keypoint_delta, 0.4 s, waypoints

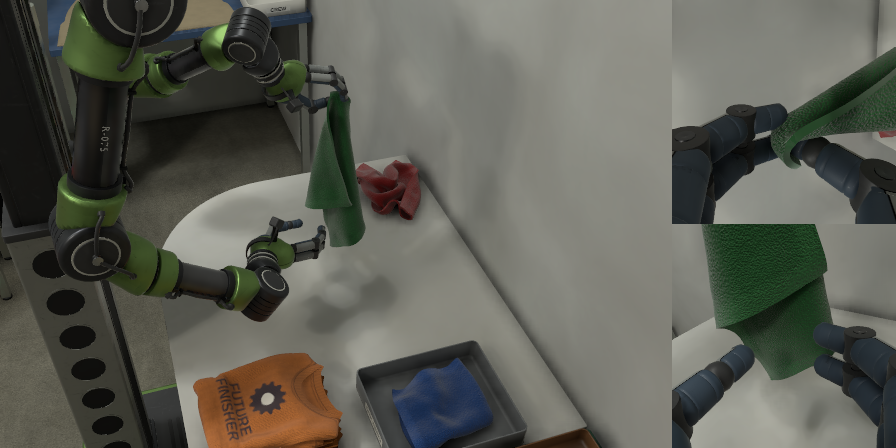R -53 982 1124, 58 17 79, 81 0 -59, 39, tips 0 -28 146, 12 27 147, -12 27 147. L 10 734 1234, 87 42 27, -46 88 10, 0, tips 0 4 141, 12 -7 144, -12 -6 144. Base. Camera 1152, 0 65 76, 100 0 0

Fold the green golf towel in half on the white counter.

R500500500t500500500i500500500m500500500 L500500501498503499502495498t500481488i500516492m500517491 B500500500
